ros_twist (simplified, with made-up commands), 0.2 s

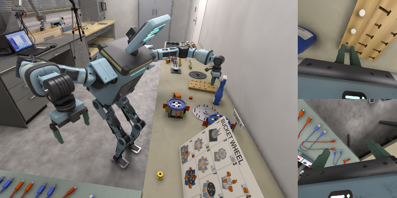R 274 -577 240, 0 0 -100, 0 100 0, 110. L 600 503 86, 1 0 -100, -42 91 0, 14. Base. Camera 753 -788 708, -43 70 -57, 84 54 3

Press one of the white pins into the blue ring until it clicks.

right_twist: {linear: {x: 0.000, y: 0.000, z: 0.000}, angular: {x: 0.00, y: 0.00, z: 0.00}}
right_gripper: {position: 0.110}
left_twist: {linear: {x: -0.127, y: -0.069, z: 0.179}, angular: {x: 0.00, y: 0.00, z: 0.00}}
left_gripper: {position: 0.000}
cmd_vel: {linear: {x: 0.000, y: 0.000}, angular: {z: 0.00}}
